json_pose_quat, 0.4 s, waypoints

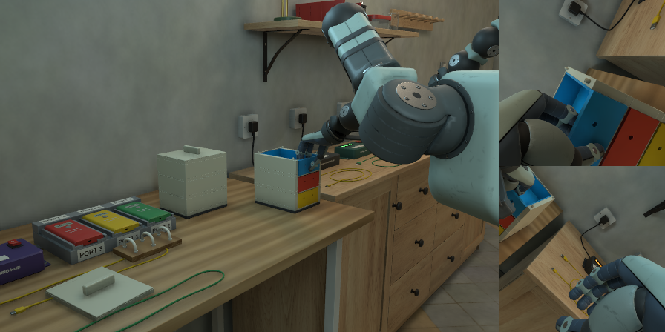R 509 -149 227, 15 5 -99, 91 39 15, 19, tips 13 23 104, 18 55 105, 3 55 105, -10 55 102. L 588 107 122, 19 23 -95, -93 -26 -25, 3, tips 14 -30 104, 18 -46 105, 4 -44 105, -10 -43 102. Base. Camera -488 642 399, 92 -31 -23, -32 -95 0
{"right": {"position": [0.509, -0.149, 0.227], "rotation": [0.048, 0.547, 0.834, 0.060], "gripper": 0.019, "thumb": [0.013, 0.023, 0.104], "index": [0.018, 0.055, 0.105], "middle": [0.003, 0.055, 0.105], "ring": [-0.010, 0.055, 0.102]}, "left": {"position": [0.588, 0.107, 0.122], "rotation": [0.151, -0.795, 0.587, -0.005], "gripper": 0.003, "thumb": [0.014, -0.030, 0.104], "index": [0.018, -0.046, 0.105], "middle": [0.004, -0.044, 0.105], "ring": [-0.010, -0.043, 0.102]}, "base": [0.000, 0.000, 0.000]}

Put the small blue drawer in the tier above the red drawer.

{"right": {"position": [0.509, -0.148, 0.228], "gripper": 0.020, "index": [0.018, 0.056, 0.105], "middle": [0.003, 0.054, 0.105], "ring": [-0.011, 0.055, 0.102]}, "left": {"rotation": [0.152, -0.797, 0.584, -0.007], "gripper": 0.004, "thumb": [0.014, -0.029, 0.104], "index": [0.018, -0.048, 0.105], "middle": [0.004, -0.045, 0.105], "ring": [-0.010, -0.044, 0.102]}}
